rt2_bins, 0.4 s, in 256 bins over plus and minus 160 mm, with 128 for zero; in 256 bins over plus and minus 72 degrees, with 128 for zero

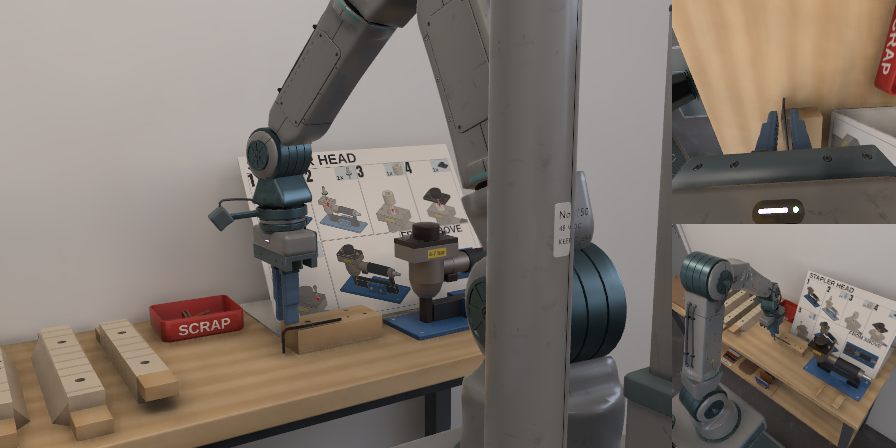R 469 72 63, -1 -1 -100, 100 0 -1, 14. Camera -392 457 355, 87 -47 -18, -48 -88 -3

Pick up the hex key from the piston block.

0 128 128 120 128 128 128 222
